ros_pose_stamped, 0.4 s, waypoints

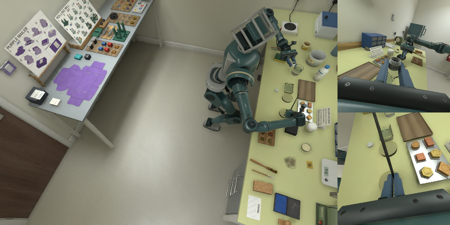R 454 -245 861, 0 72 -70, 100 0 0, 4. L 401 85 975, 43 -90 -6, -90 -43 0, 24. Base. Camera -57 -1132 2184, -22 42 -88, 94 32 -8
right_pose: {position: {x: 0.4537, y: -0.2449, z: 0.8612}, orientation: {x: -0.651, y: -0.651, z: -0.278, w: 0.274}}
right_gripper: {position: 0.0045}
left_pose: {position: {x: 0.4011, y: 0.0855, z: 0.9754}, orientation: {x: 0.615, y: -0.389, z: 0.580, w: 0.366}}
left_gripper: {position: 0.0244}
base: {forward: 0.0000, left: 0.0000, turn_left: 0.000}

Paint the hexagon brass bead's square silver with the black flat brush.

right_pose: {position: {x: 0.4434, y: -0.2447, z: 0.8591}, orientation: {x: -0.651, y: -0.651, z: -0.279, w: 0.272}}
right_gripper: {position: 0.0000}
left_pose: {position: {x: 0.4010, y: 0.0853, z: 0.9752}, orientation: {x: 0.615, y: -0.389, z: 0.580, w: 0.366}}
left_gripper: {position: 0.0001}
base: {forward: 0.0001, left: 0.0002, turn_left: 0.000}
